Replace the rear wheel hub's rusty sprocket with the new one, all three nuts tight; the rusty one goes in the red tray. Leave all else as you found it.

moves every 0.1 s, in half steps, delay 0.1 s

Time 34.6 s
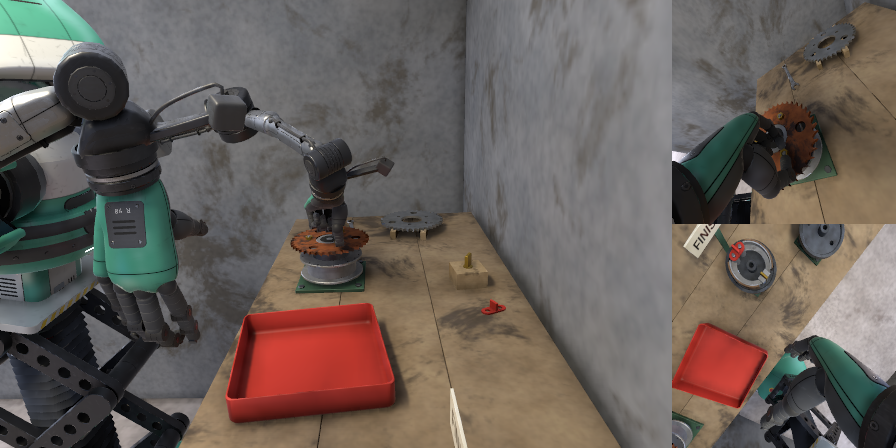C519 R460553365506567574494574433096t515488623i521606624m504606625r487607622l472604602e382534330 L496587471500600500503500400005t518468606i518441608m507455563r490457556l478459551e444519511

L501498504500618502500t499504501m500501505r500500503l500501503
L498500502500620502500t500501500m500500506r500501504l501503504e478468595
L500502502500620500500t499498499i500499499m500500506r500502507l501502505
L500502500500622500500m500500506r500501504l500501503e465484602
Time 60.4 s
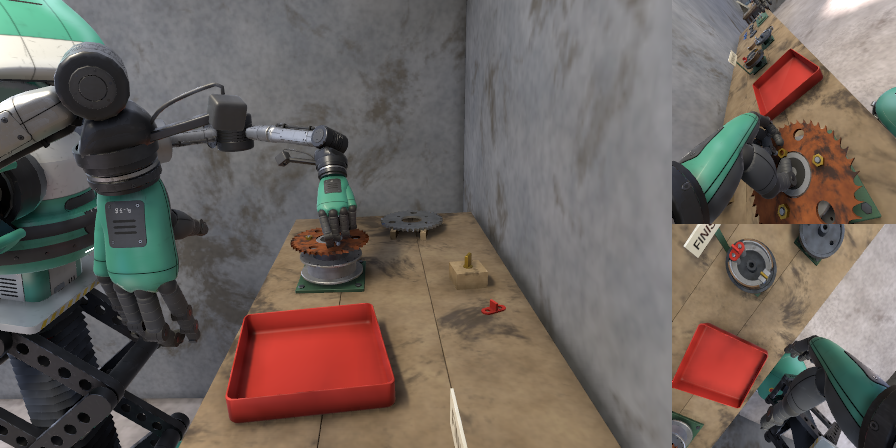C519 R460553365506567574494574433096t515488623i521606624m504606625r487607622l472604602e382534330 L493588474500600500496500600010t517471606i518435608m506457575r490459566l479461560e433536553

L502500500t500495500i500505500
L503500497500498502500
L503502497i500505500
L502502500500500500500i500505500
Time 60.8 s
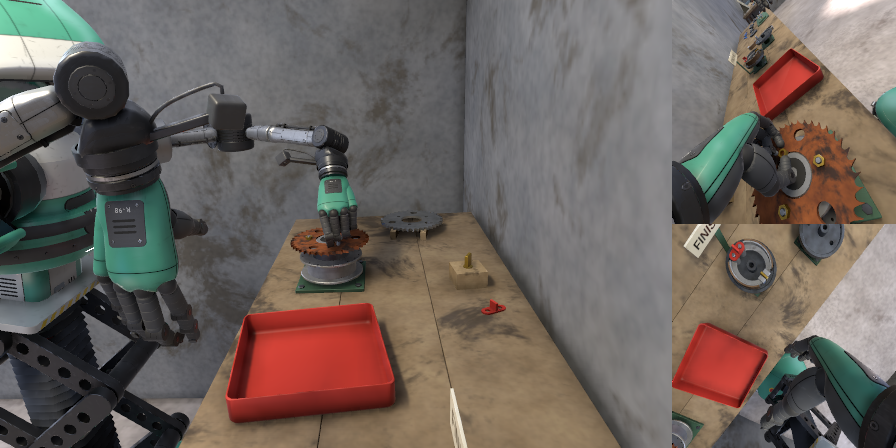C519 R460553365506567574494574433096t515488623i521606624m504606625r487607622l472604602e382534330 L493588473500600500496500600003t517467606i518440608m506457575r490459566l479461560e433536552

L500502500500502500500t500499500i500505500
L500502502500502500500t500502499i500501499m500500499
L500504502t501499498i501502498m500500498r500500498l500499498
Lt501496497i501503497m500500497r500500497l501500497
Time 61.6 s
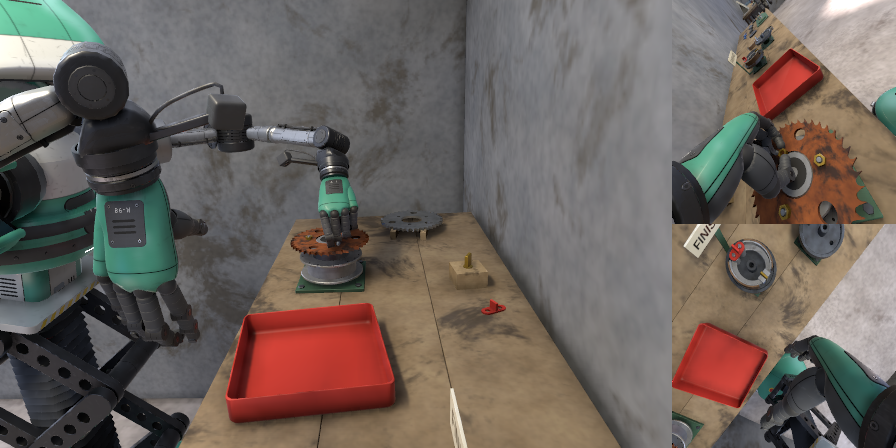C519 R460553365506567574494574433096t515488623i521606624m504606625r487607622l472604602e382534330 L493588473500600500497500600002t518466606i518442607m507457570r490459562l479460555e433536552

L500482500i501506498m500500497r500500497l500500498
L500472498
L498468498m500500497r500499497l500499498
L498470500
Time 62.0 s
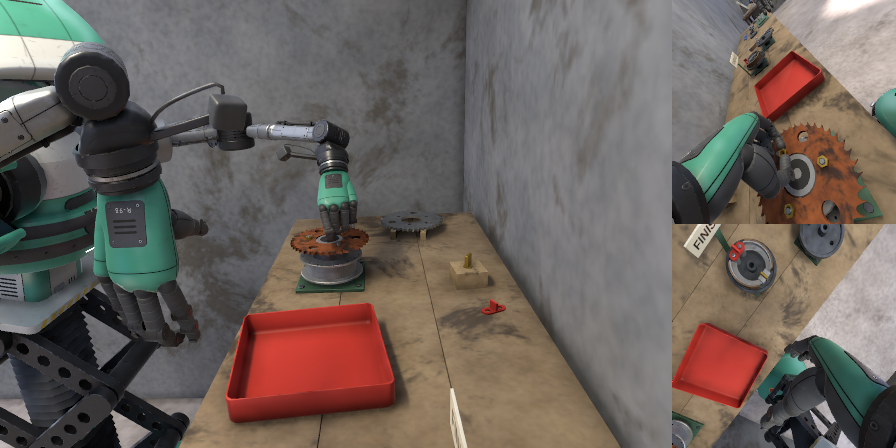C519 R460553365506567574494574433096t515488623i521606624m504606625r487607622l472604602e382534330 L493584473500600500497500600002t518466606i518442608m507457567r490459559l479460553e433535552

L500480500m500500497l500499498
Lm500499498r499499499
hold
hold
Lm500499499r500499499l500499499
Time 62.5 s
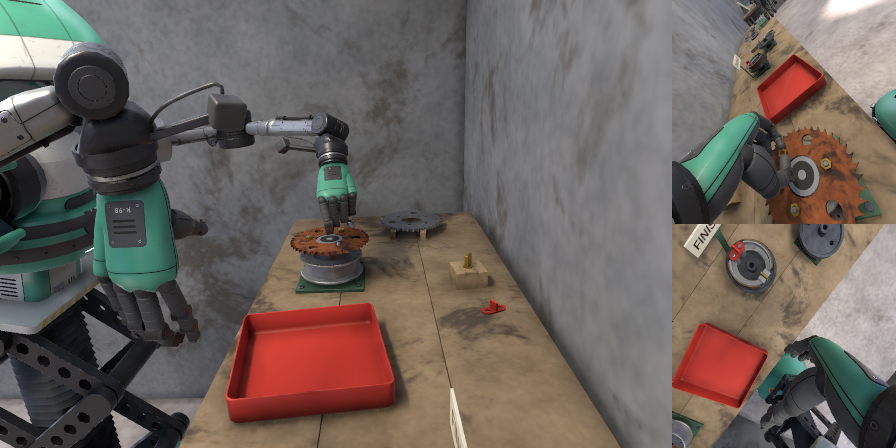C519 R460553365506567574494574433096t515488623i521606624m504606625r487607622l472604602e382534330 L493581473500600500497500600002t518466606i518442608m507455563r490458556l478458551e434534552

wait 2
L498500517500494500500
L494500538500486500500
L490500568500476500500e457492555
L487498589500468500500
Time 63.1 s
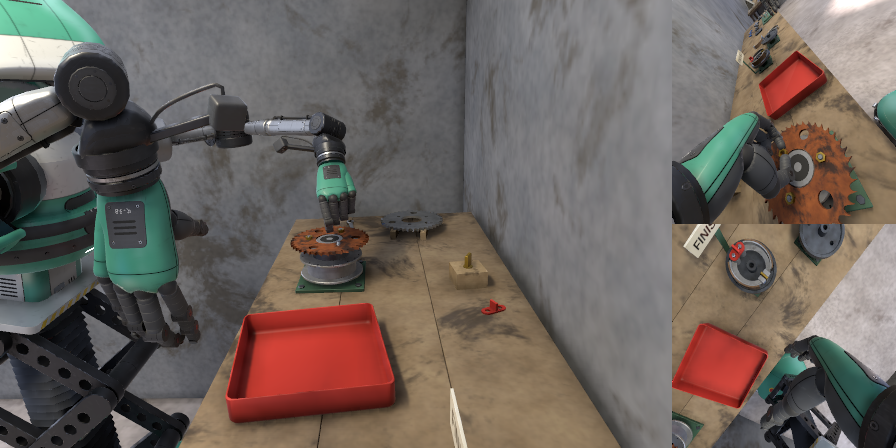C519 R460553365506567574494574433096t515488623i521606624m504606625r487607622l472604602e382534330 L493581478500600500490500600003t518466606i518442608m507455563r490457556l478458550e431534555

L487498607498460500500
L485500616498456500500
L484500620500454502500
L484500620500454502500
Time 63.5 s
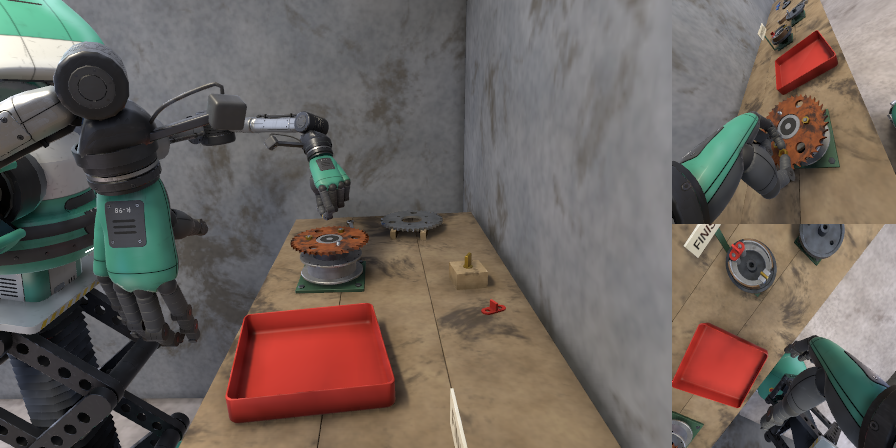C519 R460553365506567574494574433096t515488623i521606624m504606625r487607622l472604602e382534330 L489581503500600499459500591003t518466606i518442608m507455563r490457556l478458550e413534573

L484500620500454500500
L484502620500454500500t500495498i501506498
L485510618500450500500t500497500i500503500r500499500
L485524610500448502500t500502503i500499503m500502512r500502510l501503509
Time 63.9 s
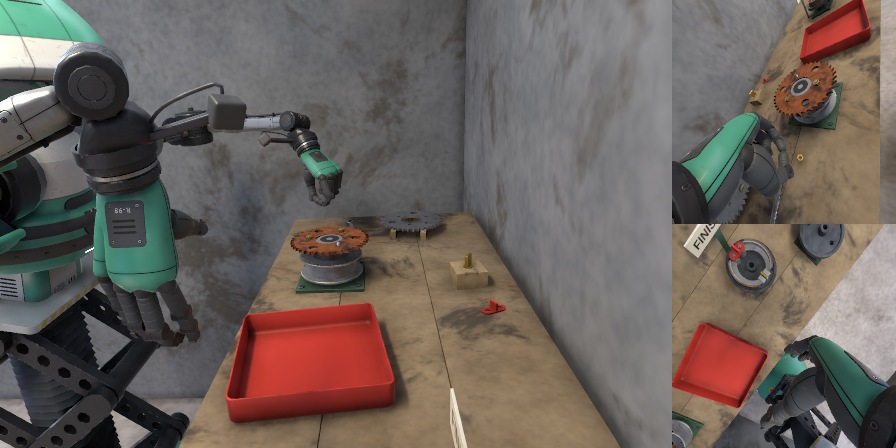C519 R460553365506567574494574433096t515488623i521606624m504606625r487607622l472604602e382534330 L486581524500600499435501576000t518461604i519448605m507455563r490457556l478458550e399534580

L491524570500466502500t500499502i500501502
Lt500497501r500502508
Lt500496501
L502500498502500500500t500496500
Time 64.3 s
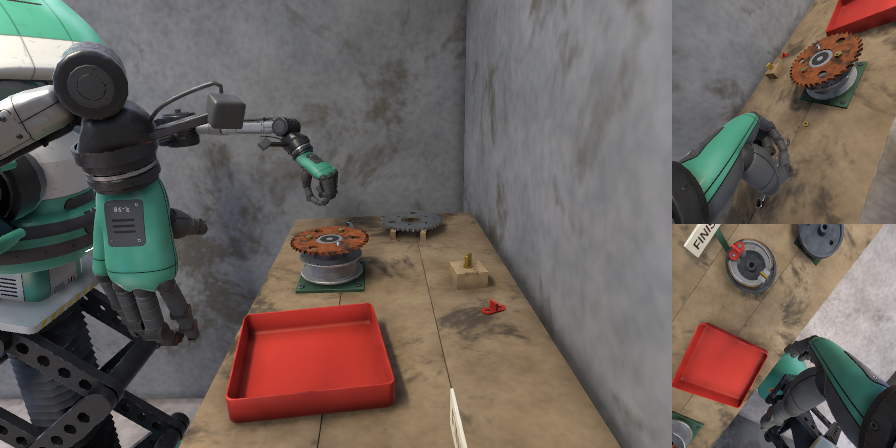C519 R460553365506567574494574433096t515488623i521606624m504606625r487607622l472604602e382534330 L485585536500600499421500561000t518460606i519448608m507457574r490460566l479461559e389535583

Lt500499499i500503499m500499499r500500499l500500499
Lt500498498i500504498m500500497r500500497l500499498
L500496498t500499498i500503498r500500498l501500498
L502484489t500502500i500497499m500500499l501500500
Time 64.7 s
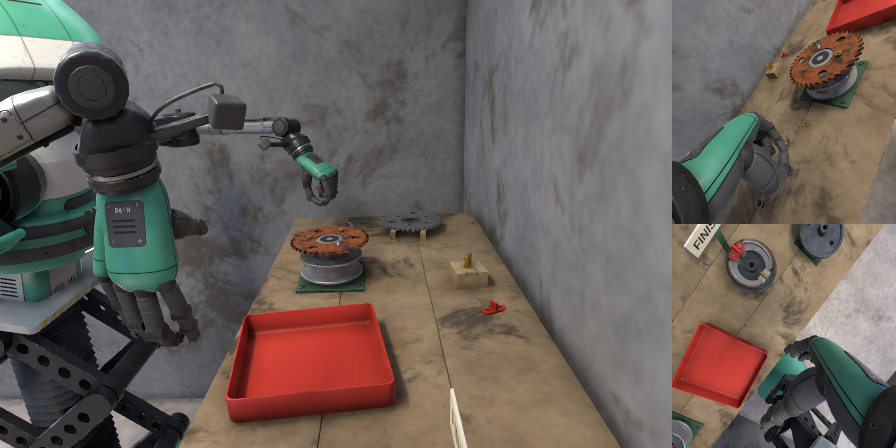C519 R460553365506567574494574433096t515488623i521606624m504606625r487607622l472604602e382534330 L485585536500600500421500561000t517460606i519449608m507457572r490460564l479461558e389535583

L507476476500510500500t500508501i499490500m499500502r500500502l500500501
L511478459500540500500t500511501i498487500l500500502
L516486441502572500500t500510501r500500502
L523492417502596500500t500505500i499494500
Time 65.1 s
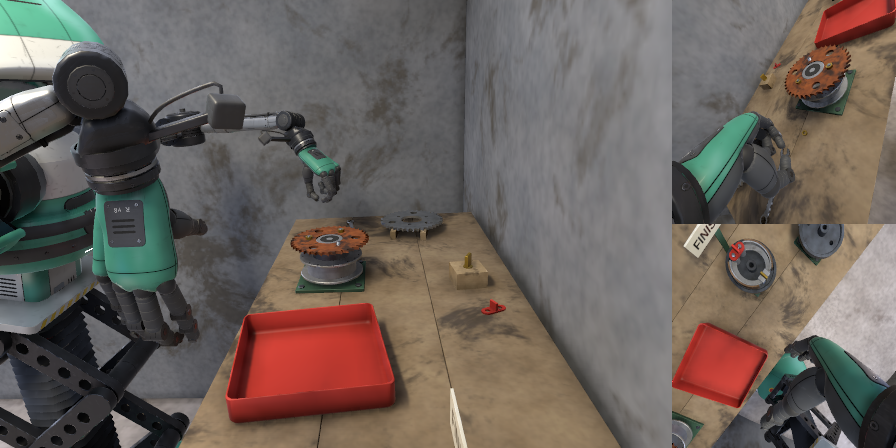C519 R460553365506567574494574433096t515488623i521606624m504606625r487607622l472604602e382534330 L487581529500600500439500579008t517470607i518437608m506457574r490460566l479461559e397535580

L527496400500608500500i500498500
L531498391500614498500e637502415
L531500391500614498500e634500393
L532498393502614498500e628498367
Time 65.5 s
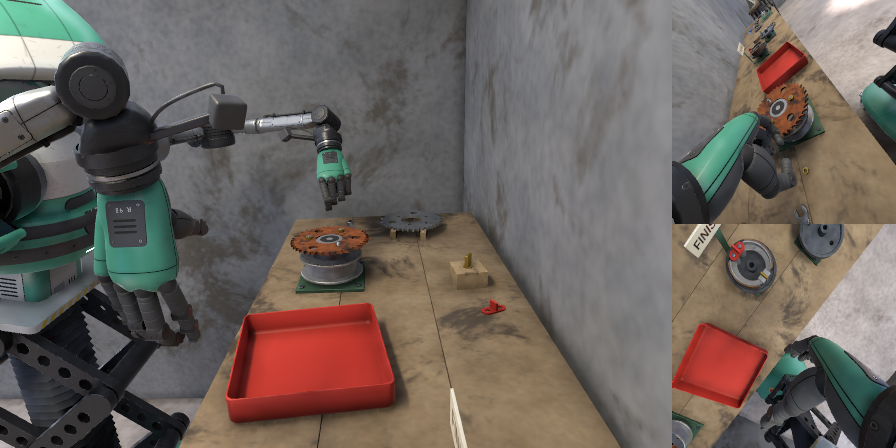C519 R460553365506567574494574433096t515488623i521606624m504606625r487607622l472604602e382534330 L492581511500600500501500600011t517472607i518435608m506457574r490460566l479461560e417536570

L527500398502610500500e614498348
L521506418502600500500e588496350
L514514444502584500500e559496368
L508516472500562498500
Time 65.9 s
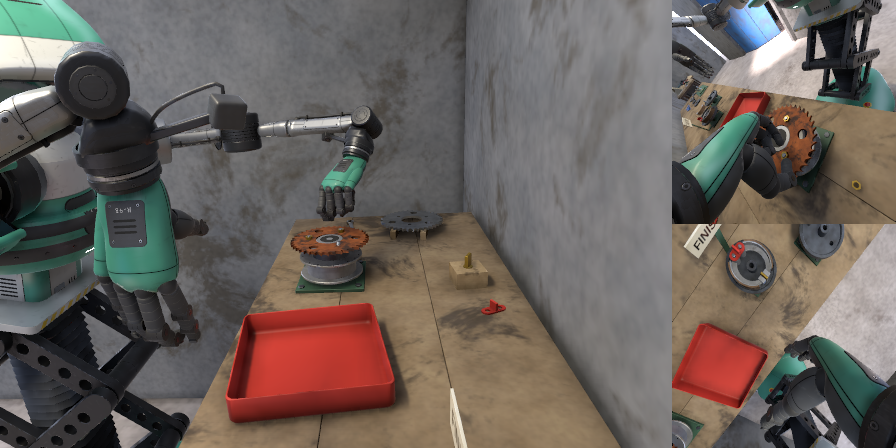C519 R460553365506567574494574433096t515488623i521606624m504606625r487607622l472604602e382534330 L497582492500600500568500573011t517472607i518435608m506457574r490460566l479461560e440535541

L504514489500540498500
L500510500500520500500
L500504502
hold
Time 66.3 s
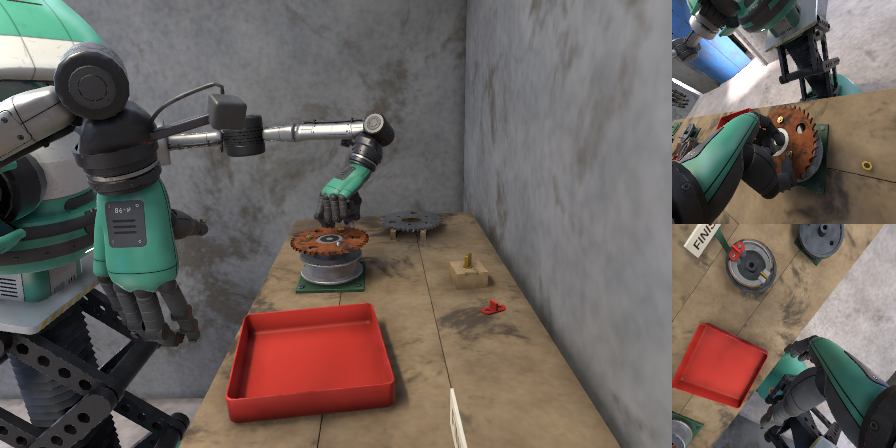C519 R460553365506567574494574433096t515488623i521606624m504606625r487607622l472604602e382534330 L497585489500600500584501554011t517472607i518435608m506457574r490460566l479461560e444535528

hold
hold
L500504500500510498500t500499499i500501500
L500510500500518500500
L500514500502518500500t500499500
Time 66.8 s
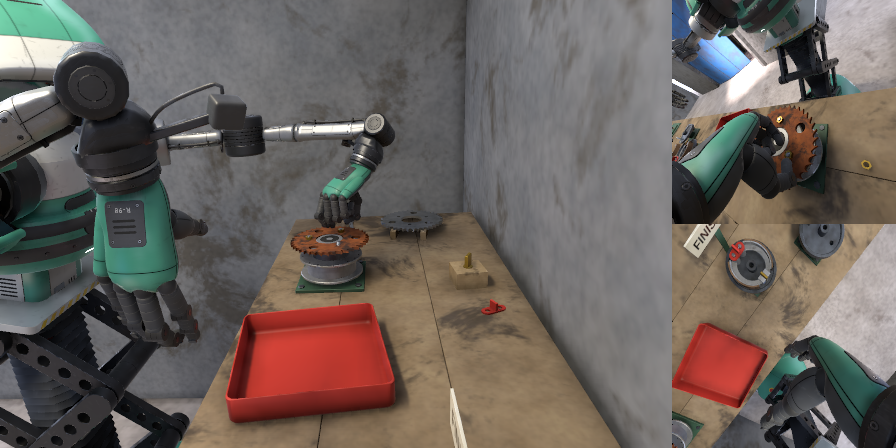C519 R460553365506567574494574433096t515488623i521606624m504606625r487607622l472604602e382534330 L498585489500600499587500550010t517471606i518435608m506457574r490460566l479461560e445536526

L500514500502512500500
hold
L498504500500502500500
hold
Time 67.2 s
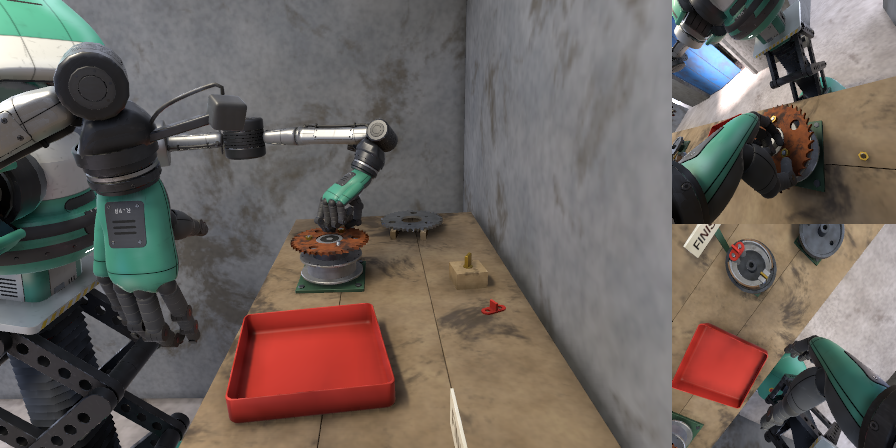C519 R460553365506567574494574433096t515488623i521606624m504606625r487607622l472604602e382534330 L498587489500600500590500544010t517471607i518435608m506457574r490460566l479461560e445536524

hold
hold
L500498500500498500500t500496500i500505500
L500498500500496500500
L498498500500494500500t500496500i500505500
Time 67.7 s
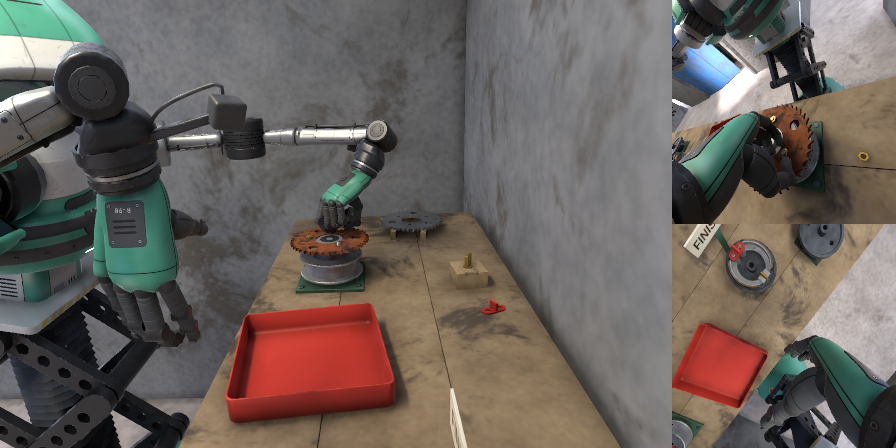C519 R460553365506567574494574433096t515488623i521606624m504606625r487607622l472604602e382534330 L498587489500600500589500545005t517468607i518438608m506457574r490460566l479461560e445536524

L498500500500494500500i501505500
L500500500500490500500t500498500i501505500
L500500500500484500500t500503500i501505500
L500500500500464500500t500501499i500501499
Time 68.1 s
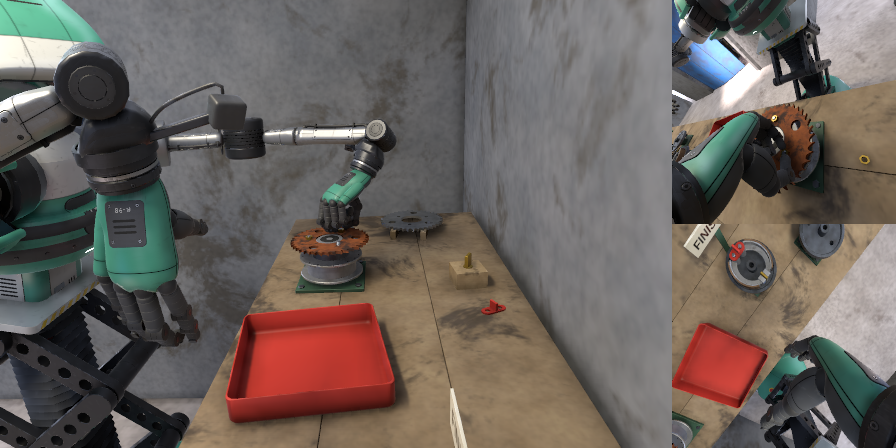C519 R460553365506567574494574433096t515488623i521606624m504606625r487607622l472604602e382534330 L498587489500600500586500551002t517467607i519442609m506457574r490460566l479461560e444537526

L500502502498440500500t500498498i500503497m500500499r500500499l500500499e481504570
L501502504498410500500t501495498i501504497m501500497r500500497l500500498
L501500504498388500500t501495498i501506497l501500497
L499500504498378500500t501495498i501507497m500500497r500500497e433502621
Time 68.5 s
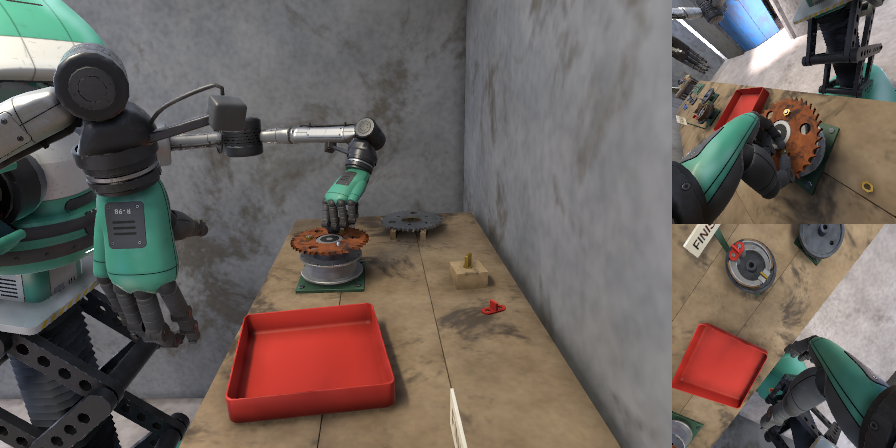C519 R460553365506567574494574433096t515488623i521606624m504606625r487607622l472604602e382535330 L498587489500600501545499589002t517466606i519442608m507457571r490460564l479461558e438538544

L497502505498376500500m500500497r500500497l501499497
L497502503498382500500t501494498i502508496m500500497r500500497
L497502503498390500500t501494497i502509495m500500497r500500497l500500498e441480568
L497502503498398500500m500500497r500500497l500500498
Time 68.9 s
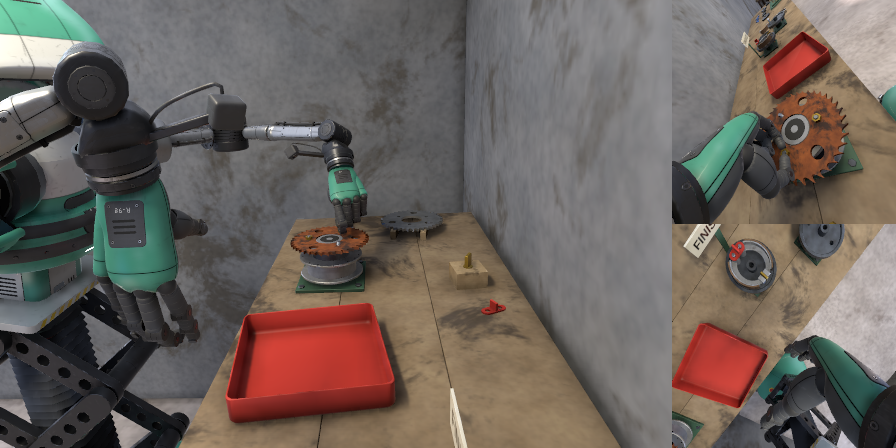C519 R460553365506567574494574433096t515488623i521606624m504606625r487607622l472604602e382534330 L499587490500600501466499594002t517466606i519442608m507457568r490460560l479460555e426536562

L494504501498402498500m500500497l500500498
L494504501500406498500m500500497r500499498l500499498
L494504501500406500500
L494504501500404500500
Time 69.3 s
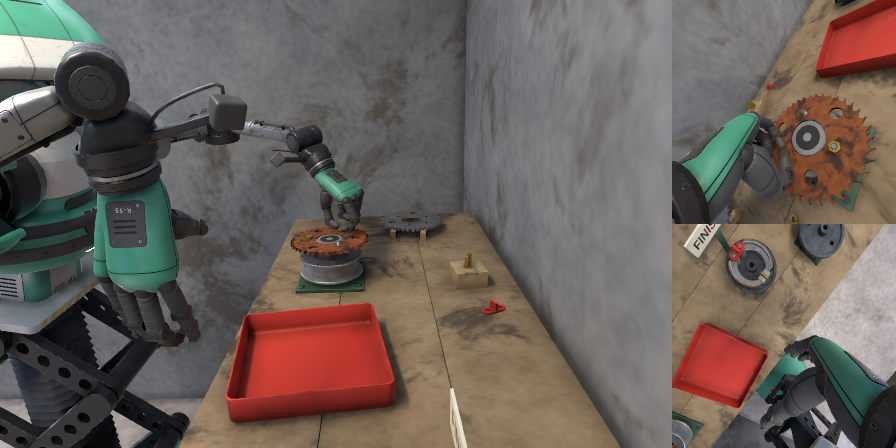C519 R460553365506567574494574433096t515488623i521606624m504606625r487607622l472604602e382534330 L498587490500600500420500560002t518466605i519441608m507457564r490460558l479460552e421532566

L494504499500398500500m500499499r499499499l500499499
L494504499500390500500
L494502499500380500500
L494502499500376500500t500495498m500499499r500499499e566494418
